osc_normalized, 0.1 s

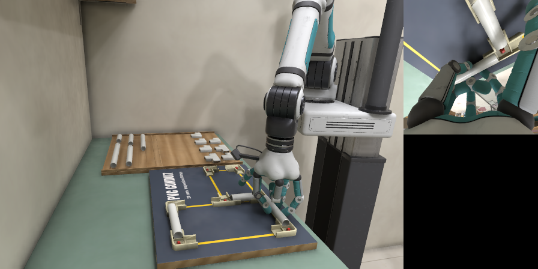R 300 452 38, 0 0 -100, -97 -23 0, 28, tips 0 -9 147, 111 -36 130, 16 23 147, -17 23 147, 20 6 93. Base. Camera 468 1035 387, 1 -96 -28, -100 -1 3

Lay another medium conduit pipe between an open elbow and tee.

[0.000, 0.000, 0.000, 0.000, 0.000, 0.000, 0.55, 0.000, -0.054, 0.008, 0.000, 0.000, 0.000, 0.029, 0.044, 0.007, -0.028, 0.041, 0.006, 0.000, 0.000, 0.000, 0.000, 0.000, 0.000]
